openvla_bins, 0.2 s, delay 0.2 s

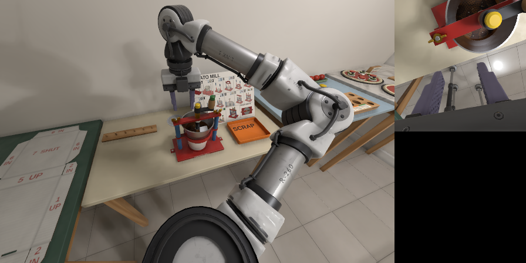R -48 -90 463, 0 70 71, 99 -12 12, 48. Camera 567, 0 -70 -71

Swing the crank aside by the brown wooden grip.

157 106 138 129 122 121 111
